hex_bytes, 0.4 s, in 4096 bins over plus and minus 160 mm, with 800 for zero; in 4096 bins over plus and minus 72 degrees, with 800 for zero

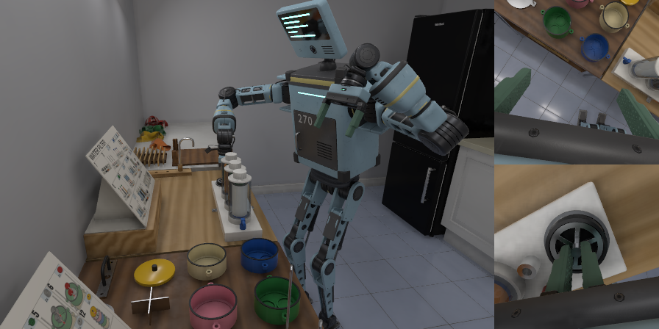R -102 582 1442, -1 100 0, 3 0 100, 13. L 248 201 887, -38 90 -23, -53 -1 85, 110. Base. Camera 654, 0 33 94, 100 -1 0

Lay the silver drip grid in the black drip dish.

7FC7FD805800800800B6B800800800800800800000800800800
